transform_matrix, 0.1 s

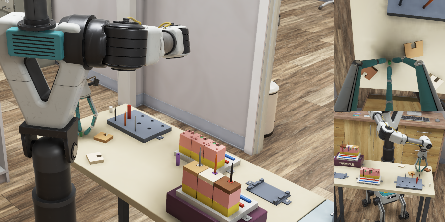R 451 78 21, 0 0 -100, -86 -52 0, 23, tips 0 -18 199, 15 9 199, -15 9 200. Base. Camera -1150 -524 902, 89 16 -42, 19 -98 3
matrix: 0.516 -0.857 -0.003 0.451 -0.857 -0.516 0.001 0.078 -0.003 0.002 -1.000 0.021; gripper: 0.023; thumb: 0.000 -0.018 0.199; index: 0.015 0.009 0.199; middle: -0.015 0.009 0.200
base: 0.000 0.000 0.000

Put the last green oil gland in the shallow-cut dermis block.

matrix: 0.516 -0.856 -0.003 0.451 -0.856 -0.516 0.001 0.078 -0.002 0.002 -1.000 0.019; gripper: 0.015; thumb: 0.000 -0.014 0.199; index: 0.012 0.007 0.199; middle: -0.011 0.006 0.200
